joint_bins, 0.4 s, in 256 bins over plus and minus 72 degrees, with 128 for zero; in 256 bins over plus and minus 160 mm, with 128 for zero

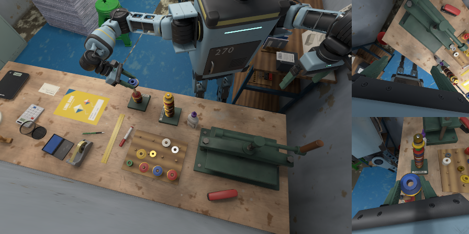R joints 107 128 -94 105 -49 100 -93, 128 -535 269, 17 69 -70, 97 -24 1, 47. L joints 120 14 -75 74 -71 116 -112, 427 61 496, 0 0 -100, 0 -100 0, 110. Torso joints 521. Base. Camera 694 -418 985, -42 7 -91, 20 98 -1

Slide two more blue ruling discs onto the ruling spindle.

114 134 131 124 132 128 114 88 128 128 128 128 128 128 128 255 128 128 128 128
